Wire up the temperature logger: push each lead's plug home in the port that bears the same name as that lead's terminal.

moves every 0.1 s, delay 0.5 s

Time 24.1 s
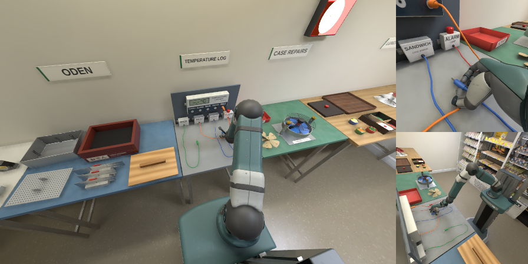C547 R553703428458581542576505565009t517526606i519558608m506543574e549582348

Rt500507498i501496497m500500497
hold
Rm500500497
Rm500500497
Ri500494498m500500497
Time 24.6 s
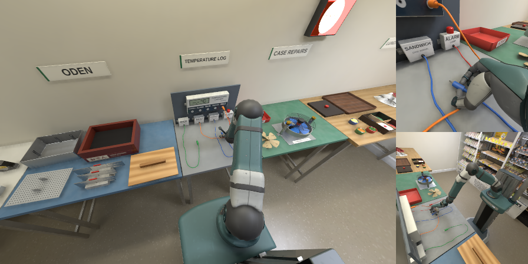C547 R553703428458581542576505565008t517525607i519553608m506543574e549582348

Rm500500497
hold
Rt500503499i501494497m500500497
Rt500504498i501493496m500500497
R500495500t501508497i502490494m500501498
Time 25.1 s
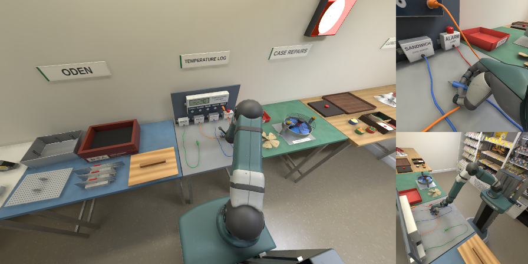C547 R553703428458581542576505565003t517530606i519554608m506543570e549582348

R500487500t501512494i503485491m500501498
R498475500t501513493i503484489
R496465499500499500500t501508495i502487492m500501498
R493456499499500502500
R491451498498502505500
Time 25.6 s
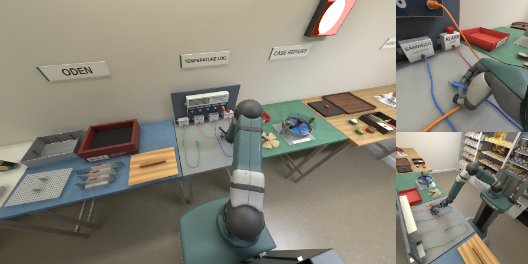C547 R553703428458581542576505565003t517531607i519554609m506543565e549581348

R488453497496505508500
R485458497494508511500
R480466498493509513500
R476473498493510513500t501509494i503485490
R472479498492510513500t501507495i503487492
